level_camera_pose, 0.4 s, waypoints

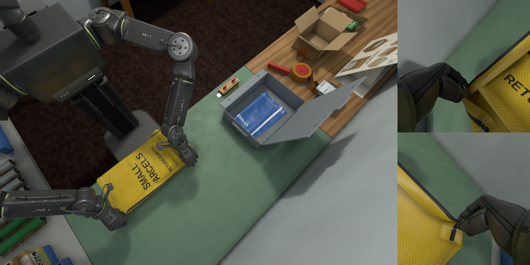R -313 848 -52, -2 100 0, 72 1 -69, 0, tips 13 33 103, 17 44 105, 3 43 104, -11 39 103, -23 41 92. L -55 846 176, 0 100 2, -61 -1 79, 1, tips 14 -34 103, 17 -47 105, 3 -47 105, -10 -43 102, -24 -44 92. Base. Camera 951, 0 94 35, 100 1 0
R422712237498600500572501431000t500500500i500500500m500500500r500500500l500500500 L486712294500600502439499579001t500500500i500500500m500500500r500500500l500500500 B500500500

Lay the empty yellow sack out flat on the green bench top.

R437728220515598484565478427000t500507498i500494498m500501500r500501500l500499500 L501729277515598484435522573000t500493498i500505498m500501500r500499500l500498500
